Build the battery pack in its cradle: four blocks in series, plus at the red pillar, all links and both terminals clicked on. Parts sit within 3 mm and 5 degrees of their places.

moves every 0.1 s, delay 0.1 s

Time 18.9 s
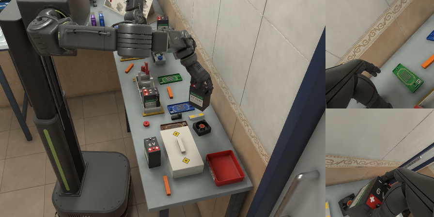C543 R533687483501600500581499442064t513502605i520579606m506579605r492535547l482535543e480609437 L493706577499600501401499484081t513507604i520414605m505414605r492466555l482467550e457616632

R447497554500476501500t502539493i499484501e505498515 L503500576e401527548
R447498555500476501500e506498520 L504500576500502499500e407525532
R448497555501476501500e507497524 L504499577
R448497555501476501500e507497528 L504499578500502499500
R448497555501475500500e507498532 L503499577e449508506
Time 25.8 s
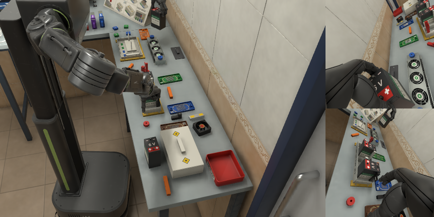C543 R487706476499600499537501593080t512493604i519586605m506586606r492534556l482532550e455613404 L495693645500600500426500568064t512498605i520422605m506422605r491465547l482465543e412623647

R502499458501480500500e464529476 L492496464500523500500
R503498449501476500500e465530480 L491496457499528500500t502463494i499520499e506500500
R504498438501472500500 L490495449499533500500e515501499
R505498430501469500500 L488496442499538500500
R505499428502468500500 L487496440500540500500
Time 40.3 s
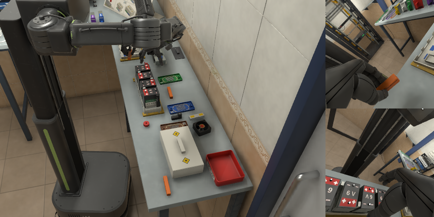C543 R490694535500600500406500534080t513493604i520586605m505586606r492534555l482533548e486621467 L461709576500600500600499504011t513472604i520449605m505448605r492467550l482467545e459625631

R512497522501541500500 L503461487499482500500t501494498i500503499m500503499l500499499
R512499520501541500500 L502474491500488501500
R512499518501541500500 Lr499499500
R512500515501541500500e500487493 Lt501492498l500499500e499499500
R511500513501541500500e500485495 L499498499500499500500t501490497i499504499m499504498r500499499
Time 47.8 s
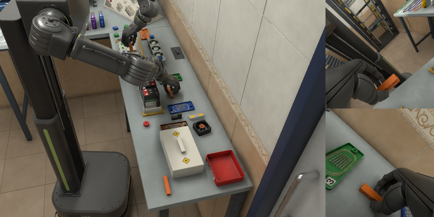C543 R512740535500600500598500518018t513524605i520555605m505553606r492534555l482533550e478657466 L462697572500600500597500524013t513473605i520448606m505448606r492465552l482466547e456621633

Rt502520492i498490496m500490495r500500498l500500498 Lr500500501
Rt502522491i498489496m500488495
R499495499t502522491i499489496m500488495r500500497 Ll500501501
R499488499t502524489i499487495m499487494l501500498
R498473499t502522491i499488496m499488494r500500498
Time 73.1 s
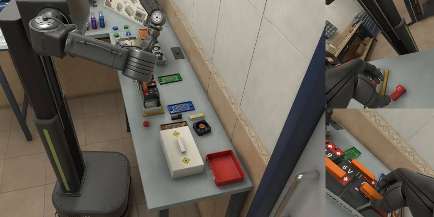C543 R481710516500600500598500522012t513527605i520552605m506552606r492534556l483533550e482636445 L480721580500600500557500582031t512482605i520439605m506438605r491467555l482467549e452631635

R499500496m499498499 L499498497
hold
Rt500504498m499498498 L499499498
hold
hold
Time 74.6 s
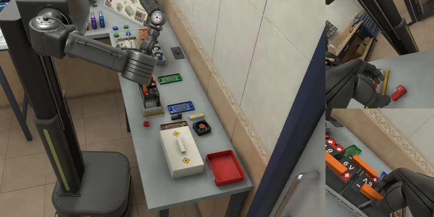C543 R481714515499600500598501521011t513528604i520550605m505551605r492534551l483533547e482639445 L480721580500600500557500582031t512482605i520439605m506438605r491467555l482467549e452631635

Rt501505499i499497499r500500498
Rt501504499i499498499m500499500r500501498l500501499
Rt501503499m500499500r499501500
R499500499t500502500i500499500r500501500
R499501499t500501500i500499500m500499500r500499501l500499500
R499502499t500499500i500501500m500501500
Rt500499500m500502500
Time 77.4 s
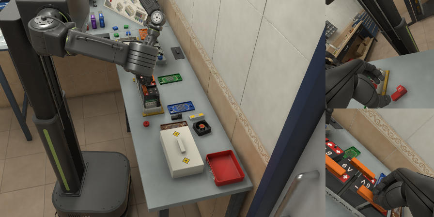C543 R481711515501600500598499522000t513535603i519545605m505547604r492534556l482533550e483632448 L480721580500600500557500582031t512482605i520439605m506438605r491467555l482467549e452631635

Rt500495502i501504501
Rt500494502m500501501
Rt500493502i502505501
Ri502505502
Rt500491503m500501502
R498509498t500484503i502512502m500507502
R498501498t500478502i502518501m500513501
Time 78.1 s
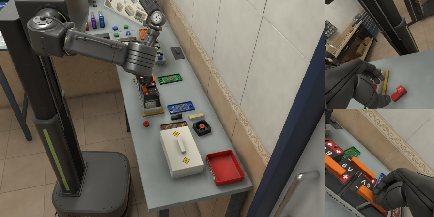C543 R481711515501600500598499522000t513535603i520545604m505547604r492534556l482533550e483632448 L480721580500600500557500582031t512482605i520439605m506438605r491467555l482467549e453631635

R498495498t500476502i502520501m501515502
R498493499t500474502i500511500m501514502
Rt500494500i499498500m500502500
R497494499t500506499i499494500m500497499
R498500499t500510500m500495499
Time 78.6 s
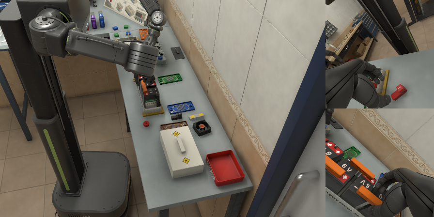C543 R481710515500600500598500522035t513513605i521561605m506561606r492534556l482533550e483632447 L480721580500600500557500582031t512482605i520439605m506438605r491467555l482467549e452631635

R499507499t500507500
R500512499
R499510499e500505502
Re501500503
R498502499
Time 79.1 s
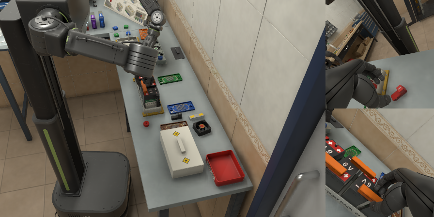C543 R481713515500600500598500522023t513522605i520557605m506557605r492534556l482533550e483634448 L480721580500600500557500582031t512482605i520439605m506438605r491467555l482467549e452631635

hold
hold
hold
R499502499t500505500i500495500m500496500 L498509500
R499504499m500495500 L496519501500499500500
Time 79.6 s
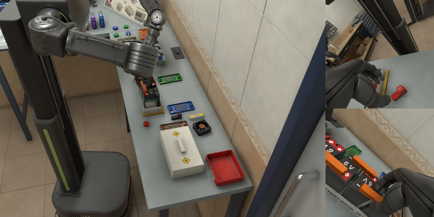C543 R481713515500600500598500522022t513522605i520557605m506557605r492534556l482533550e483633448 L480721580500600500557500582031t512482605i520439605m506438605r491467555l482467549e452631635

Rt500505500i500495500 L496533501
Rt500504499i499498499 L496542501e513521487
Rt500507498i499497499m499497499r500500498l501500498 L498543500
L498537500
R499497498t500506498i500496499m499496498r500500497 L498524499
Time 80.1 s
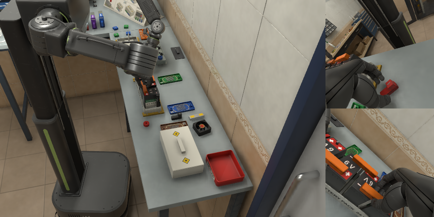C543 R481714515500600500598500522012t513528604i520552605m505552605r492534554l482533549e483634449 L479736581499600500557501582031t512482605i520439605m506438605r491467555l482467549e456639631

R499495499l500500498
R499495499r500500498l500500498
Rm500497499r500500498l500500498 L499501499
Rr500500498l500500498
hold
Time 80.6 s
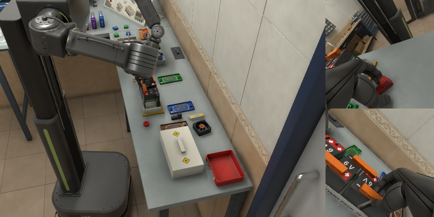C543 R481713515500600500598500522012t513527604i520552605m505552605r492534551l482533546e483634448 L479739581500600500557500582031t512482605i520439605m506438605r491467555l482467549e457641630

Rr500500498l500501498
hold
Rt500505499i499498500 Lt500497500i500503500m499503500
Rt500502500i500499500m500499500r500500501l500499501 L499501499t500495500i500505500m499508500
R499497499t500499500i500501500m500501500l500499501 L499502499t500495500m500505500
R501488498500499500500t500499500m500502500 L499502499t500495500i500505500m500505500
R505477497500496500500t500498500i500502500m500502500 Lt500496500i500505500m500505500
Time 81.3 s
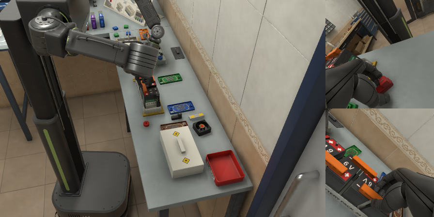C543 R481713515500600500598500522014t513526605i520553605m505553605r492534550l482533545e483633448 L479740581500600500557500582022t513478605i520444605m505444605r491467555l482467549e457641630

R519467492500487500500t500497500i500503500m500503500 Lt500496500m500504500
R534462488500477500500t500494500i500506500m500505500r500500502l500500501e491447466 Lt501490497i499505498m500505498
R548469483500468501500r500500503e484450455 Lt500498500i500501500m500501500
R555478481500463500500l500500501e480465453 L499498499t501491497i499504499m500505498r500500499
R557488479500460500500t500498500r500500503l500500501e480481458 L499494499t501483494i499509497m499509496r500500498l501500498
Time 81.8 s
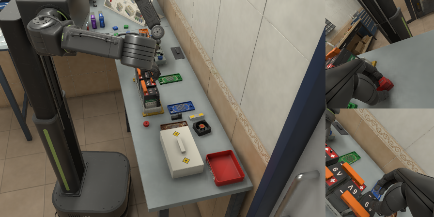C543 R492702511499600499589501545025t512521604i520558605m505558605r492533553l482533546e480617435 L479740581500600500557500582013t513473604i520448605m505448605r491467555l482467549e457641630

R554493479501459500500l500500501e486482475 L499487499t503474489i498514495m499513494
R546496480502460500500l500500501e494475495 L499475500t502478491i498512496m499511495r500500497
R536497483503463500500l501499503e503458523 L499464500t502480492i498511496m500510496l501500498
R527495488503473498500e506460531 L498464500t501483494i499508497m500508497r500500498
R519494493e503482515 L498475500t501487496i500506498m500506498r500500498l500500498
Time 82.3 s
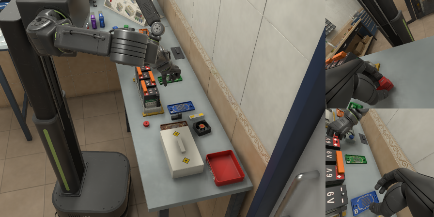C543 R509701504497600498553503585027t512520604i520559605m505559605r492533555l482533548e477605434 L479732580500600500557500582010t513472604i519449605m505450605r491467552l482467547e454636633

R511495497e498512490 L498487500t500491497i500505498m500504498r500500498l500500498
Re493536471 Lt500494498i500503499m500503499r500500498
R500500498500499499500e490546466 Lt500496499i500502500m500502499r500499498l500499498
Re488552468 Lt500497499r500499499l500499499
Re486554472 Lt500495499i499503499r500498500l500499500e501501499
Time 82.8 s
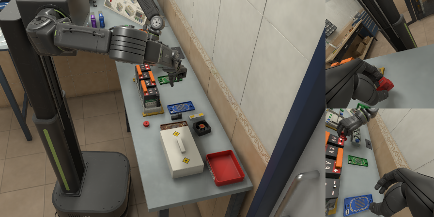C543 R514699503500600500545500589027t512520604i520559605m505559605r492533555l483532550e475616426 L479728581500600500557500582012t513473604i520449605m505449605r492466549l482466544e453634634

Re484555476 Lt500496499i499502499
Re483554481 Lm500502499l500500501
Re483555488 Lr500500501
Re482554492 Lt500493498i500503499m500503499
Re481554496 L499499499t501490497i500504499m500504498r500500499l500500499
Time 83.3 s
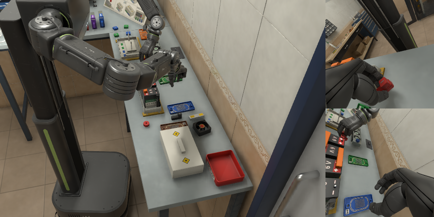C543 R514699503500600500545500589027t512520604i520559605m505559605r492533555l483532550e469637419 L479728581500600500557500582012t512473604i520449605m505449605r492465550l482466545e453634634

R504500493500491500500e485544501 L499483498500501500500i499505499m500505498r500499498
R510500487500477500500e494526505 L499461496500503500500t501489497l500499498
R511500482500466500500e501512508 L500444489500510500500t501490497r500499498
R509502481501460500500 L502440480500519500500t501491497
R505515481501459499500 L503451471500528500500t500493498i500504499m500504499e525481485
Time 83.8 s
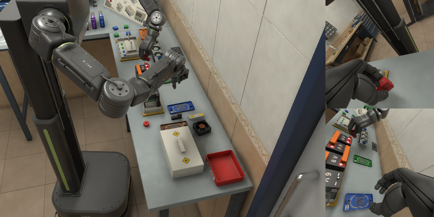C543 R516700499499600498523502597027t512520604i520559605m505559605r492533555l483532550e466648420 L479716579500600500561500579011t513472604i519449605m505449605r492464548l481465543e452628636

R503533483501461499500 L504467464501535500500t500494499m500503499e540486472
R501551485501468499500 L505484460501538500500t500495499i500503499l501500501
R500563489501477500500 L505496459500539500500t500496499i500502499m500502499r500500501
R499562493500486500500 L504506464500534500500t500497499i500501499r500501502l501501502
R498554497500492499500 L502514472500527500500r500501503l500501502
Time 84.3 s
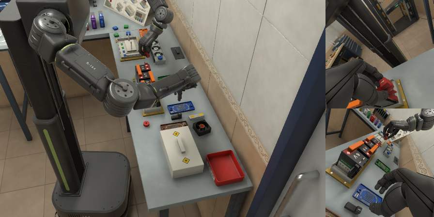C543 R518716493499600500479500598027t512520604i520559605m505559605r492533555l483532550e468657429 L482706565500600500590500543012t512474604i520449605m505449605r492464548l482465544e468626622

R497537499 L500514482500517500500m500501500r500501503l500501502
Lt501494498i499502499m500502499l500501502
Lt501490497i499504499m500504498r499500500l501500500
Lt501489497i499505499m500506498r500500498l500499498
R499500500 Lt502485495i499508498m499508497
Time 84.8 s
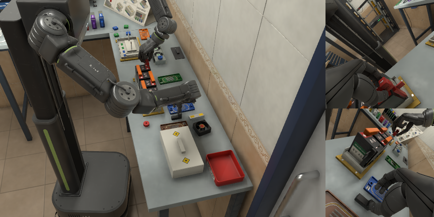C543 R518728493500600500474500596027t512520604i520559605m505559605r492533555l483532550e467661433 L482710559500600500597500524012t512473604i520449605m506449605r491465551l482466546e473629616

Lt502484494r500499498
Lt502486496r500499498l500500499
Lt501490497i499506498m500505498
Lt501492498i499505498m500504498
R499499500 L499500501500501500500t501494499i500503499m500503499
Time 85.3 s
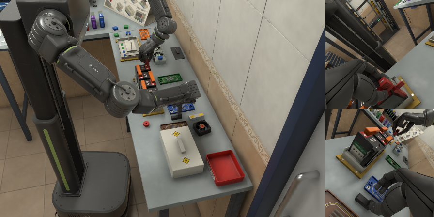C543 R518728493500600500474500597027t512520604i520559605m505559605r492533555l483532550e467661433 L482710559500600500597500524011t513472604i520449605m505449605r492464548l482465543e473629616

Lt500496499i500502499m500502499
Lt500496499i500501500r500500501l501500501
Lt500497499m500501499r500501502l501501502
Li500501500m500501500r500501503l501501503
Lt500498500r500501503
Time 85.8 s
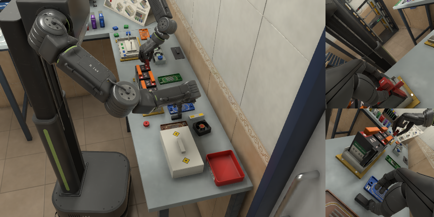C543 R518728493500600500474500597027t512520604i520559605m505559605r492533555l483532550e467661433 L482711559500600500597500523013t513474605i520449605m505449605r492465549l482466545e473629616

Lr500501503l500500502
Lm500502499
L500502499500499500500l500500501
L500505499m500501499
L500508500i500501500r500500501l500500501
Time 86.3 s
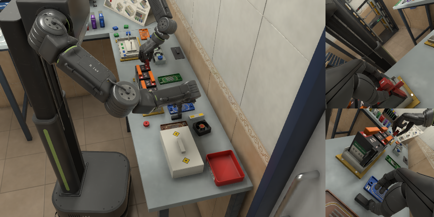C543 R518728493500600500474500597027t512520604i520559605m505559605r492533555l483532550e467661433 L482711559500600500597500524013t512474605i520449605m505449605r492466552l482466547e474629616

L499508500t501498499
Lm500501500
Lr500500501l500501501
hold
hold
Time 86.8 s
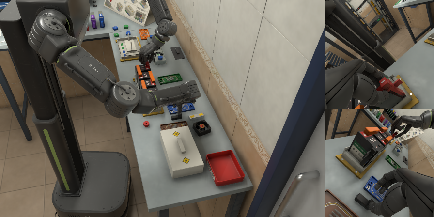C543 R518728493500600500474500597027t512520604i520559605m505559605r492533555l483532550e467661433 L482713559500600500597500524013t513474604i520449606m505448605r492466554l482467548e474631615

L500501500t500499500i500501500e502499497
L500502500i500501500m500501500e502499497
Lt500501500i500499500m500499500e502499497
L499499501t500502500i500499500m500498500
L498485505t500503500i500498500m500498500
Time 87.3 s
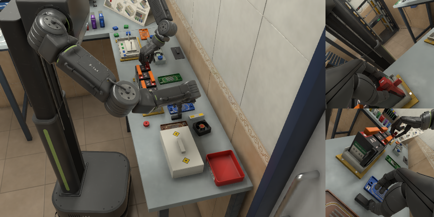C543 R518728493500600500474500597027t512520604i520559605m505559605r492533555l483532550e467660433 L483714559500600500597500524014t513474605i520448606m505447606r492466554l482467549e474630615

L496471509t500503500i500497500m500497500
L496472509t500503500i500497500m500497500
L496481506i500497500m500497500
Lt500501500
Lr500500501l500500501
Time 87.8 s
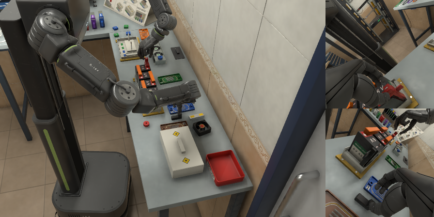C543 R518728493500600500474500597027t512520604i520559605m505559605r492533555l483532550e467660433 L482707562500600500597500524022t513478605i520444606m506444606r492466554l482467549e471626619

hold
Li499500499
L499500500t500497500i499505499m500504499r500500501
Lt500495500i500507500m500506500
L499501500t500495500i500505500m500506500
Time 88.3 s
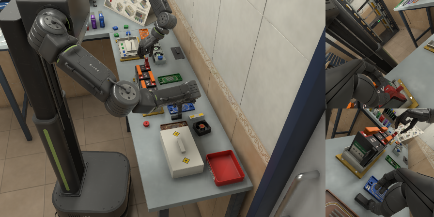C543 R518728493500600500474500597027t512520604i520559605m505559605r492533555l483532550e467660433 L482706562500600500597500524020t513477605i520445605m506445605r492466555l482467550e471626619

Lt500495500i500505500m500505500
L499502499t500495500i500504500m500505500
Lt500495500
L499502500t501489496i499506498m499506497r500500499
L499505500t500498500i500501500m500501500r499500500
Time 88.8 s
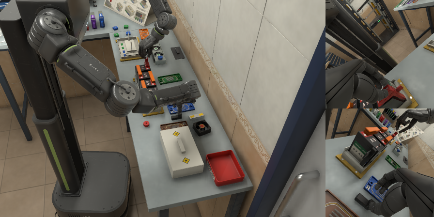C543 R518728493500600500474500597027t512520604i520559605m505559605r492533555l483532550e467660433 L482707562500600500597500524006t513470605i520452606m506452606r492466555l482467550e471626619

L499509500
L498511500
L499513500m500499500e503504496
Li500497501r501500500
Li501495501m500497501
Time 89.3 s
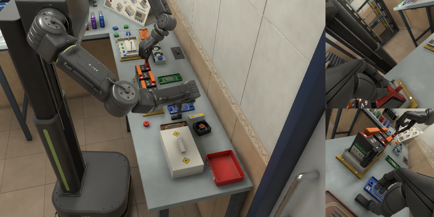C543 R517728493501600500474500597027t512520604i520559605m505559605r492533555l483532550e468661433 L481708562500600500597500524000t513469605i519457604m505455604r491466555l482467550e472627618

Li501494502
Li501494502m500496502
L501511500i501494503
Li501493503
L501510500t500504500i501489503m500493503
L501502500t500510499i502481502m500485502
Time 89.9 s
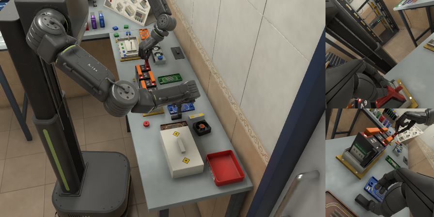C543 R517728493501600500474500597027t512520604i520559605m505559605r492533555l483532550e468661433 L481708562500600500597500524001t513468604i519456604m505454604r492466555l482467550e472627618

L500495500t500513499i502478502m500483502
L499492500t500512500i501478502m500482502
Lt500504501i500491501m500493501
R497498500500500500500 Lt500499501i499505500m500503500
L497498499i499509499m500506499
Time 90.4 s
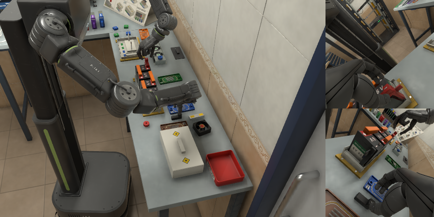C543 R518728493500600500474500597027t512520604i520559605m505559605r492533555l483532550e467661433 L482707562500600500597500524031t513480605i520436606m505438606r492466555l482467550e471626619

L500512495m500505499
L503524491
L503523491i500501500
hold
hold
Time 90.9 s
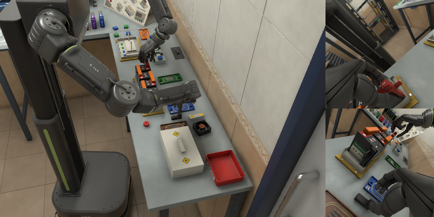C543 R518728493500600500474500597027t512520604i520559605m505559605r492533555l483532550e468661433 L483712560500600500597500524023t513478605i520443605m505443605r492466555l482467550e473629616

L498501499
hold
hold
R500506499t500503500i500497500m500497500 L499502499t500497500i500502500m500502500
R500513499i499499500m500498500 L499504499t500494500i500504500m500505500
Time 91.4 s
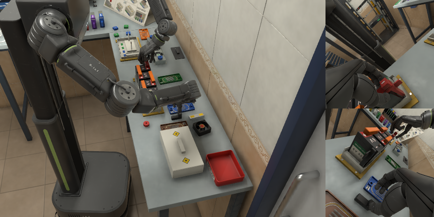C543 R518728493500600500474500597026t512520604i520558605m505558605r492533555l483532550e468661433 L483713559500600500597500524022t513478605i520443605m505443605r492466555l482467550e474630615

R500520499t501508499i499497500m500496499r499501498l500501499 Li500504500
R500523499500500500500t500501500i500499500m500499500r499500500l500500501 Li500505500m500505500
R499524500t500504499i500497499m500498499l500501500e502507516 Lt500496499i500502500m500502500
R498522500t500499500i500499500m500500501l500500501 Lt501492497i500503499m500503498r500500498l501499498
R499515500t500503500i500499500m500499500 L499498500
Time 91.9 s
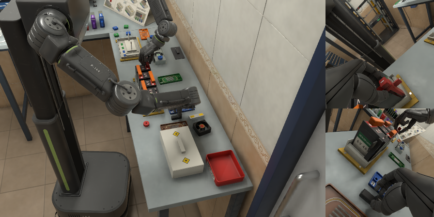C543 R518737493500600500474500597017t513525604i520555605m505555605r491533555l482533550e468664438 L483714559500600500597500524012t513473605i520448605m505448605r492466555l482467549e474631615

Rt500505499i500498500m500498499r500500498l500500498 L499495500t501492498i500504499m500504499r500500497
Rt500498500i500500501m501500500r500500501l500500501 Ll500500498
Rm500501500r500500501l500500501 Li499504499r500500498
Ri500501500m500501501 Lm500504498r499500498l500500498
Rt500498501
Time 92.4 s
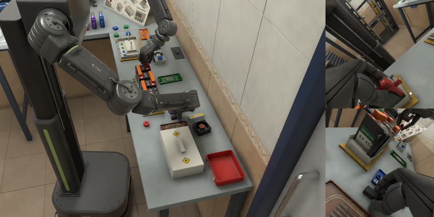C543 R518739493500600500474500597019t513524604i520555606m505555605r491533556l482533550e468665439 L483713559500600500597500524012t513472605i520448605m505448606r492466551l482466546e474630615

Lr500500498l500500498
hold
Rt500503500i500497500m500497500 Lt500494498i500503499
R498501500t500506499i500498500m500497499l500500499 Lt500498500i500501500m500501500r500500501l500500501
R498503500t502520493i499491497m500490496r500500498l501500498 Lt500501500i500499500m500499500
R498503500t500503499i500499499m500498499r501500500l501500500 L499491499t500501500i500499500e501492500
Rt501513496i499493498m500493498r500501498l501500499 L499482498t500502500i500498500m500498500
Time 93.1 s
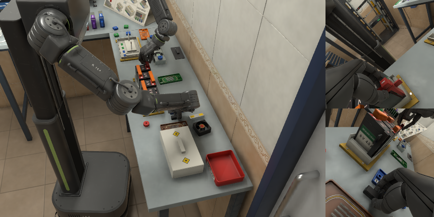C543 R518740493500600500474500597011t513529604i520552605m505552604r491533555l482533549e468665440 L483713559500600500597500524014t513473605i520447606m505447606r492466551l482466546e474630615

Rt503525488i498487495m499487494r500500498l500500498 L499468495t500502500i500497500m500497500
R499500499t506537478i497480492m499481490 L498456492t500507500i500493500m500493500r500500502l500500501e501473502
R499495499t505535480i497482493m499483491r500500498l500500498 L498448489t500512500i500488500m500489500r500500503l500500502e501465499
R499486500t504532482i498483493m500484492r500500498l501500498 L498446488t500516500i500485500m500485500l500500502e501464498
R498470500500502500500t503528486i499485494m501487494r500500498 L498452489t500518500i500483500m500483500e502466494
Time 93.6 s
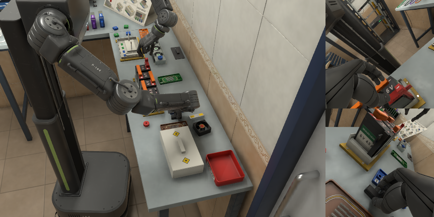C543 R518739493500600500474500597008t514530603i517553605m503550604r492534552l482533547e468664439 L482696556500600500597500524037t513484605i520435606m505435606r492466553l482466547e474619616

R497454501500505500500t500522490i501487495m501490495r500500498l501501498 L498462491t500519500i500482500m500482500r500500502l501501502e501470494
R493441502500511500500t499516494i499491497m497492497r500500498 L498477494t500519499i500483500m500482500l501501502e502481494
R489434504500517500500t498511496i500494498m500495497r500500498l500500498 L498488496t500515498i500488499m500486499l500500501e502490495
R485437507500526500500t499507498i500496499m500496499r500500498l500500498 Li500493498l500500501
R482446510501533500500t499505499i500497500m500498499r500501498 Li500497499
